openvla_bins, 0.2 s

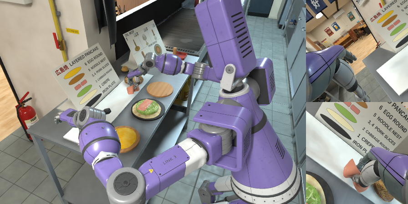R -117 -91 1352, 1 79 61, -94 -20 27, 0, tips 15 43 122, 21 56 125, 4 55 124, -12 53 122. L -333 105 901, -30 63 72, 77 60 -21, 96, tips 15 12 123, 21 -106 124, 4 -106 125, -13 -107 122. Base. Camera 824, 2 -80 -60

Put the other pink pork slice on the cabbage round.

142 131 102 127 123 128 0 128 128 128 128 128 128 128 127 127 128 127 128 128 128 128 128 128 128 255 128 128 128 128 128 128 128 128 128 128 128 128 128 128 128
